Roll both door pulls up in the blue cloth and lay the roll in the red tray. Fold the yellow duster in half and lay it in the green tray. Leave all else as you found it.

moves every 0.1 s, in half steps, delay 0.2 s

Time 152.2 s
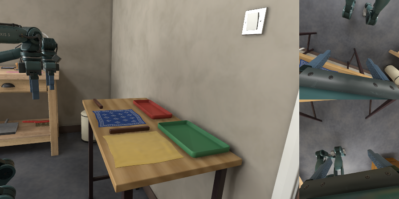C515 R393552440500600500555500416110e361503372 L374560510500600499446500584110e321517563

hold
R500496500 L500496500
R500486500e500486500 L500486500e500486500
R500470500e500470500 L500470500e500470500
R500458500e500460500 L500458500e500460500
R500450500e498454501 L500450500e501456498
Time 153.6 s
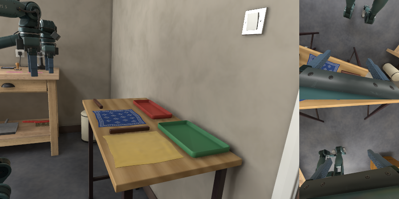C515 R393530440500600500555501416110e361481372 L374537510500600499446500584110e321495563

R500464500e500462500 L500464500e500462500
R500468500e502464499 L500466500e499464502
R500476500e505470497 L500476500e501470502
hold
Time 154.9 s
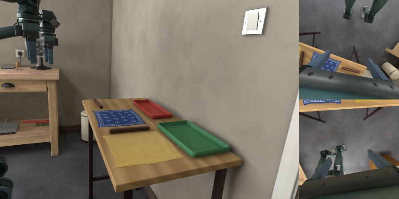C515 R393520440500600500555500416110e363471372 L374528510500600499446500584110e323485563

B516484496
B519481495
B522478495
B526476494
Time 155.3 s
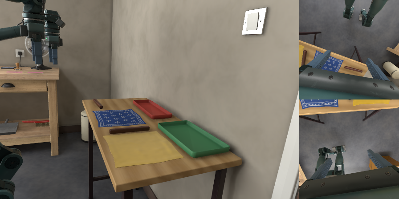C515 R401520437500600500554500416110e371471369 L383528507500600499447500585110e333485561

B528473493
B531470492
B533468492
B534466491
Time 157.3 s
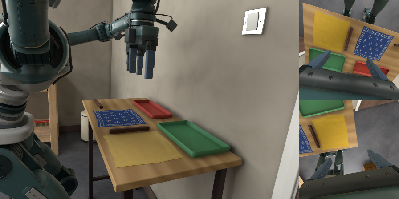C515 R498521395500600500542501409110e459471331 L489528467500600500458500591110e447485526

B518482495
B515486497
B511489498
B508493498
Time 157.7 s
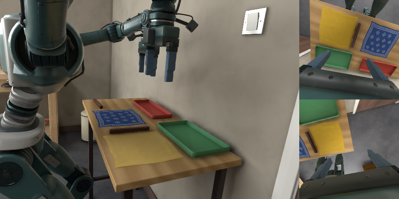C515 R509521389500600501541501409110e468471326 L502528461500600500460500592110e459485521

B504496499
hold
hold
hold
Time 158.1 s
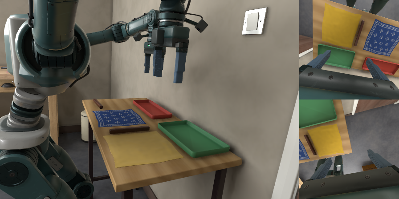C515 R513521387500600500540501409110e471471325 L505528459500600500460500592110e462485520

hold
hold
R497516497500500500494 L490506512500504500496
R493536496500500500489 L479512527500510500492
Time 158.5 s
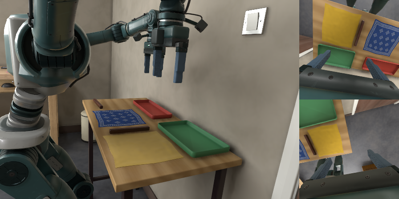C515 R512520387500600500540501409110e470471325 L505528459500600500460500592110e462485520

R490562493 L466522548500518500500
R485582487500500500494 L453530565500524500496
R483596487 L444536575500528500500
R481602486500502500494 L441536578499530502496
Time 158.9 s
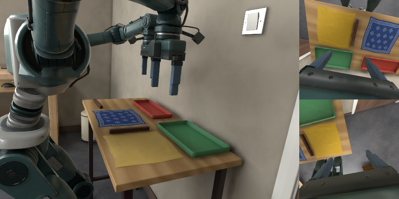C515 R510533385500600501540501409093e471481321 L498533469500600499472501596098e457489532

R481602486 L440538580501530502500e439524577
R481600488498500499496 L442538581502530501496
R478596491 L442536581500530500500
R478588504500500500496 L440538580499530502496
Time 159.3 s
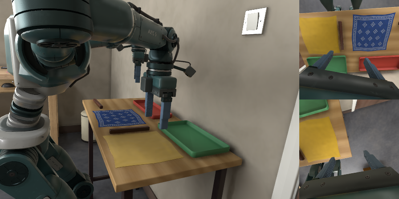C515 R507556382500600500540500408083e470492317 L485541487501600500495500600090e443495549

R476568532 L440538580501530502500
R472548558500502500496 L443536579501530502496
R473528575500504500500e546692541 L446534575500528500500
R474516586500504500496e554666571 L447534572500526500496
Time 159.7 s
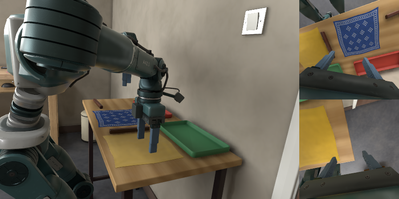C515 R501571389500600500539501408075e476511318 L472549505500600500518500598082e424502562

R473510596e564624591 L446534574502526501500
R467512601500502500497e570584601 L443536577501528502496
R465514600500502500500e569550603 L440536580499530502500
R461514599500502500496e567528602 L440536580500532500496
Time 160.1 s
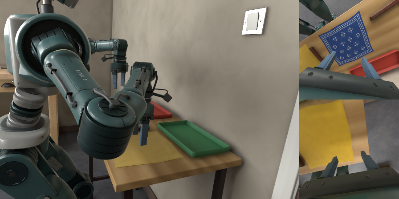C515 R495574409500600500537500407068e489539336 L460557521500600500538500593074e402506568

R456514597e562514605 L442538581500532500500
R451514594502500501497e553504606 L442538581500530500496
R449514593e548492609 L442536581500530500500
R449514593502500501497e543482613 L440536580502530501496
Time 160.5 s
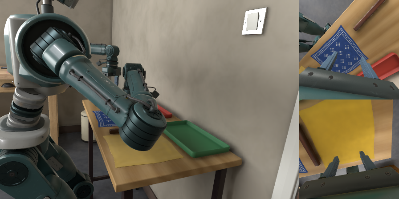C515 R485578430500600500536500407061e503543360 L447565539500600499558501581066e377508567

R451514592e536472614 L442538581502530501500
R451516592e528466615 L442538581500530500496
R455520585e510482605 L440536580500532500500
R463526574e493504586 L440536580500532500500
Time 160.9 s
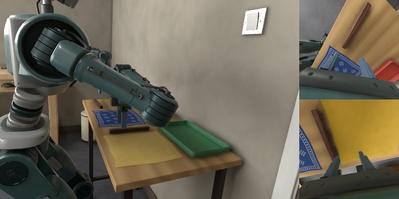C515 R474581450500600500536500407058e511538386 L434573557500600500575500566058e360507561

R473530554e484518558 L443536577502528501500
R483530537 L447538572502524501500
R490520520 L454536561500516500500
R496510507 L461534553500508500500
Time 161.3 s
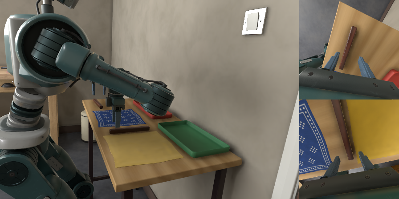C515 R468587463500600500536500407058e508540400 L422581574500600500587500549058e351505557

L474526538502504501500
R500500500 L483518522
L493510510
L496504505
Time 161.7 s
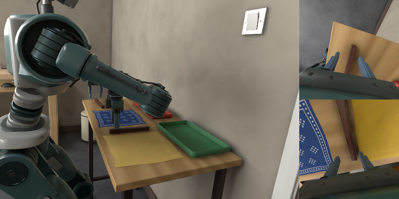C515 R467588464500600500536500407058e508541401 L415588582500600500589500545058e350505556

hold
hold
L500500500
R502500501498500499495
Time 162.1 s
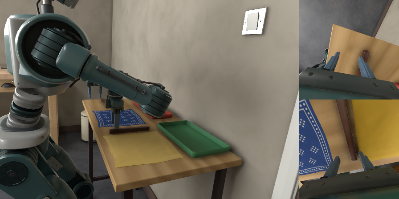C515 R467588464500600501536501407058e508541401 L415588583500600500589500545058e350504556

R508502494498498499500 L511500504500498500500
R514506488500498500488 L527502508500494500497
R516518488500498500500 L544502513500490500500
R511530491500498500500 L554502516500488500488
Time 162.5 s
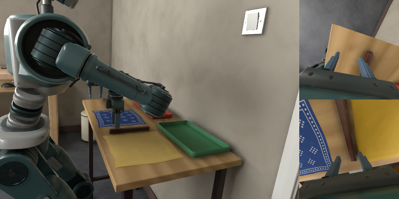C515 R469589463500600500537500407044e508540399 L417588584499600500588500547056e353505558

R506528495 L546512514500490500500
R502518499 L531524509500494500500
R500508500 L515526505
L504524501
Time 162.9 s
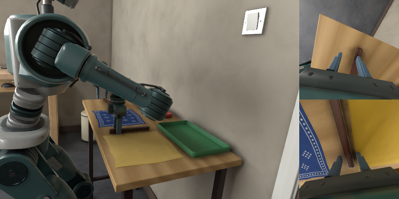C515 R471594462500600500538500407043e508542397 L427591587499600500584501553044e362508562

L496526499
R501500502500500500460 L492526498497500503460
R501500504500500500460 L492524498497500503460
R499500504500500500460 L489524495496500507462
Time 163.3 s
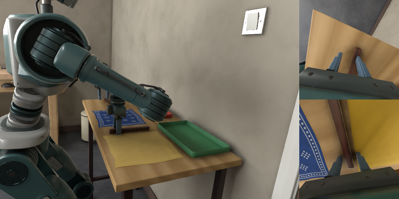C515 R471594461500600500538500407043e508542396 L429591588503600502584497554039e362508563

R499500502500500500466 L485524493496500507500
hold
hold
L490526497
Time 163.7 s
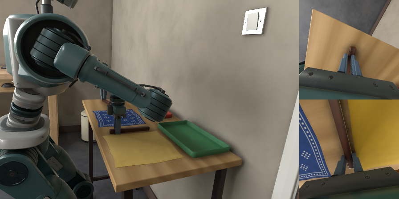C515 R471594462500600501538501407020e508543396 L429591587502600501584497554009e362508562

hold
hold
R501492502 L492518498
R501480502 L492506498
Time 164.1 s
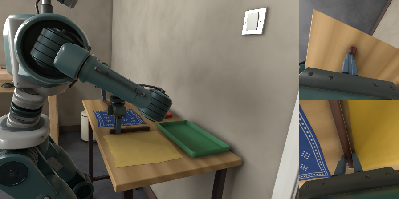C515 R471594462500600501538501407020e508543396 L428591587502600501584498554000e362508563

R499466502 L492488498
R499456502 L494466498
R500458500 L500458500
R500470500 L500468500
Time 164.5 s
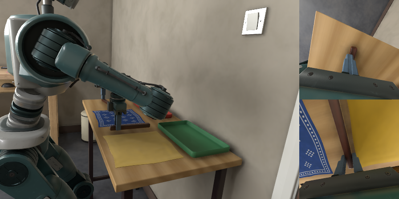C515 R471588462500600501538500407020e509540397 L428588587500600500584500554000e361507562

R499484502 L498484499
R500494500
L500500500
hold
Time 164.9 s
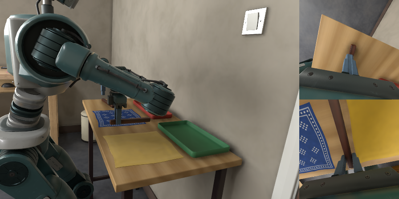C515 R471583462500600500538500407020e510538398 L427583587500600500584500554000e360507561

L502500501500500500540
L504506501500500500540
L506516502500500500540
L508520502500500500540
L508516502500500500540
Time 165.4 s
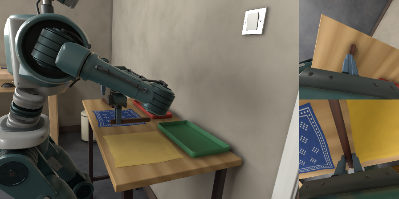C515 R471583462500600500538500407020e510538398 L428584587500600500584500554000e361507562

L506510502500500500540
L504506501500500500540
L502504501500500500540
L500502500500500500536
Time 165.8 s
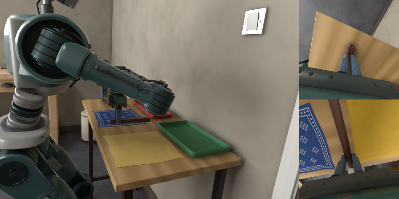C515 R471583462500600500538500407020e510538398 L429587588500600500584500554017e363508563

hold
hold
hold
L500506500500500500493
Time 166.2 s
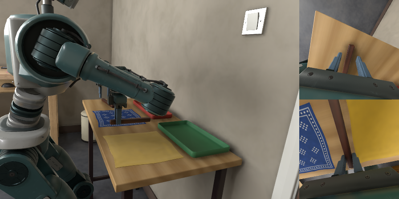C515 R471583462500600500538500407020e510538398 L430588588500600500584500554053e363508563

L500514500500500500486
L500522500
L500526500
L500524500
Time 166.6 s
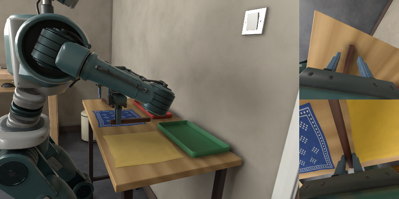C515 R471583462500600500538500407020e510538398 L430590588500600500584500554044e364508563

L500518500
hold
L500502500
L500500500500502500460
